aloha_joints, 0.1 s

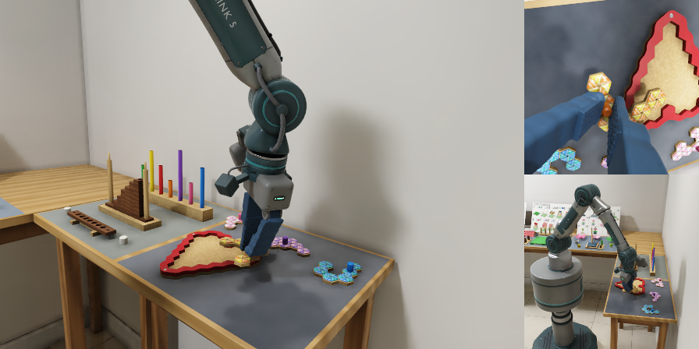R joints 40 32 112 21 39 -16, 449 -281 65, 13 18 -97, 64 74 22, 11. Torso joints 135. Camera -40 -505 307, 90 39 -21, 40 -91 5
[0.700, 0.554, 1.951, 0.362, 0.681, -0.279, 0.12, 0.135]

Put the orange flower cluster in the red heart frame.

[0.591, 0.493, 2.067, 0.421, 0.543, 0.057, 0.00, 0.135]
